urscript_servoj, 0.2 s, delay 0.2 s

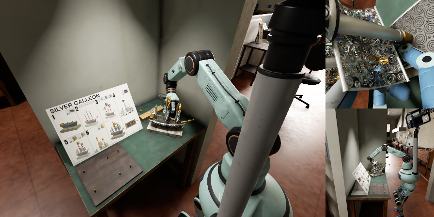R joints 19 55 71 15 97 10, 411 -94 95, -63 45 -63, 52 -36 -78, 33, tips 0 29 102, 20 11 148, -20 12 148. Torso joints 285. Base. Camera -75 465 705, 58 -56 -60, -67 -74 5
servoj([0.3356, 0.9666, 1.2367, 0.2535, 1.6902, 0.1765])
rq_move(195)
set_thumb([0.000, 0.029, 0.102])
set_index([0.020, 0.011, 0.148])
set_middle([-0.020, 0.012, 0.148])
set_torso([0.285])
set_base([0.000, 0.000, 0.0000])

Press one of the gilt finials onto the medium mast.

rq_move(210)
set_thumb([0.000, 0.029, 0.103])
set_index([0.013, 0.008, 0.146])
set_middle([-0.014, 0.008, 0.146])
